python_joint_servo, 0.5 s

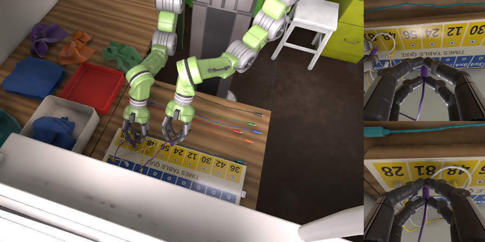R joints -4 -8 37 88 145 105 60, 584 -174 80, 50 0 -86, 0 100 0, 0, tips 18 -5 147, 18 7 147, -18 11 147, -18 -6 147. L joints -29 -5 59 68 129 119 69, 566 -19 161, 47 -5 -88, 11 99 0, 0, tips 18 5 146, 18 -7 147, -18 -9 147, -18 9 147. Torso joints 661. Base. Camera 911 99 942, -46 -13 -88, -30 95 2
right.servo_j([-0.065, -0.142, 0.641, 1.544, 2.527, 1.833, 1.053])
right.gripper.move(0.000)
right.move_thumb(0.018, -0.005, 0.147)
right.move_index(0.018, 0.007, 0.147)
right.move_middle(-0.018, 0.011, 0.147)
right.move_ring(-0.018, -0.006, 0.147)
left.servo_j([-0.508, -0.082, 1.027, 1.191, 2.253, 2.069, 1.206])
left.gripper.move(0.000)
left.move_thumb(0.018, 0.005, 0.146)
left.move_index(0.018, -0.007, 0.147)
left.move_middle(-0.018, -0.009, 0.147)
left.move_ring(-0.018, 0.009, 0.147)
torso.move(0.661)
base.move(0.000, 0.000, 0.000)

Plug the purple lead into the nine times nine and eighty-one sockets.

right.servo_j([-0.064, -0.141, 0.621, 1.537, 2.542, 1.802, 1.068])
right.move_thumb(0.018, -0.001, 0.145)
right.move_index(0.018, 0.000, 0.144)
right.move_middle(-0.018, 0.003, 0.145)
right.move_ring(-0.018, 0.001, 0.144)
left.servo_j([-0.508, -0.079, 1.027, 1.188, 2.253, 2.068, 1.206])
left.move_thumb(0.018, 0.002, 0.145)
left.move_index(0.018, -0.002, 0.145)
left.move_middle(-0.018, -0.003, 0.145)
left.move_ring(-0.018, 0.003, 0.145)
